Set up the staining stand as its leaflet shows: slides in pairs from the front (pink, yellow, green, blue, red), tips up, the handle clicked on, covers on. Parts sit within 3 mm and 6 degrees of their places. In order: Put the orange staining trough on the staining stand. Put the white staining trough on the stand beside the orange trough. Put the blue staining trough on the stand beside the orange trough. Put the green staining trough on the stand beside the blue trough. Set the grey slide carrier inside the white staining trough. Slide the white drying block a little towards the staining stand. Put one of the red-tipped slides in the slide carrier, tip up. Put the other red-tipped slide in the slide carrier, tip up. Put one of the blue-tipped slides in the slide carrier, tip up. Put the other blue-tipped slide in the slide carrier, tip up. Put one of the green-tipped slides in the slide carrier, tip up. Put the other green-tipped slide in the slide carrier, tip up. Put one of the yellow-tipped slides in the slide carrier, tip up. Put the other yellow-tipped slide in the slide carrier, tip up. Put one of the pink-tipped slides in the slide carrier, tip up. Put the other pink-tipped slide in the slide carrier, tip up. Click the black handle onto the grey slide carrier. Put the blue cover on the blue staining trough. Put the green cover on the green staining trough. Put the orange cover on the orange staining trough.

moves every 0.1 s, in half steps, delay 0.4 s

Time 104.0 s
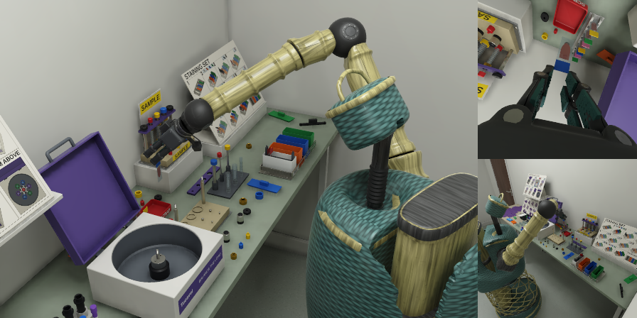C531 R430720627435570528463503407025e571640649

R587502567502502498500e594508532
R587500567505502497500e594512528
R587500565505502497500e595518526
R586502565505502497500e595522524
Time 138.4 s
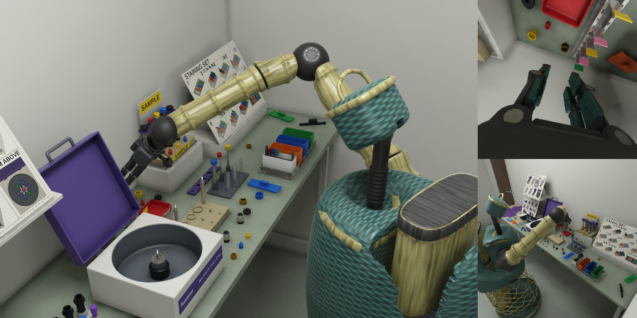C531 R401742631441577524462500407036e546660654

R492524500e489512496
hold
hold
hold
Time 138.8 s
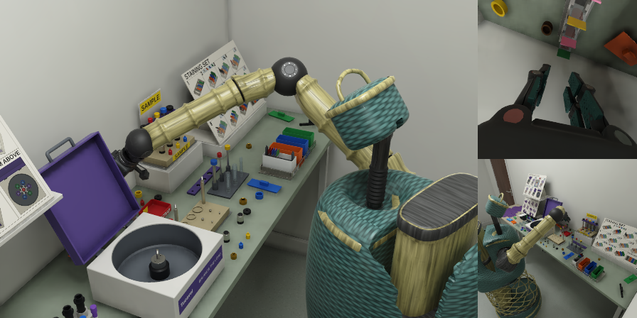C531 R386748624441577524463500407036e530668646

hold
hold
R502512502
R501524504
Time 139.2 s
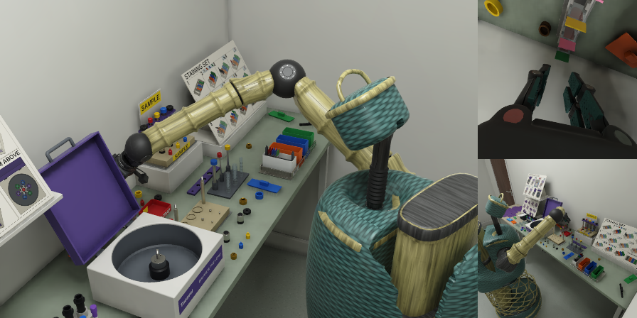C531 R385750624440577524463500407036e528669645

R502528502
R502524502500502500500
R500514500
hold
hold
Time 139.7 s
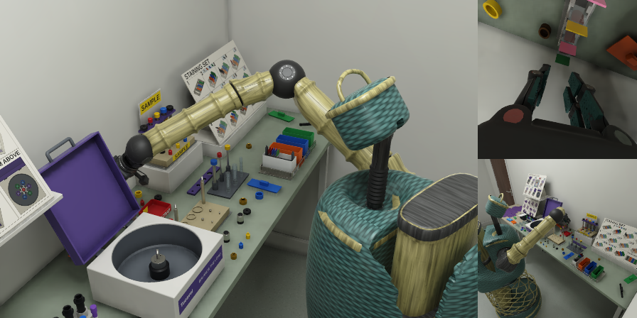C531 R385752624440577524463500407036e528670645

R500498498500500500486
hold
R500500500
hold
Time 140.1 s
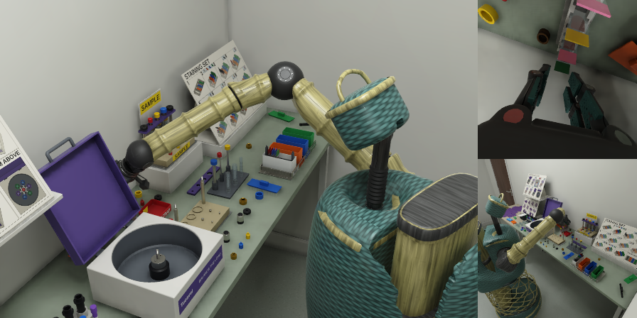C531 R385756624441577524462500407036e527671645

hold
R500500500500500500496
hold
hold
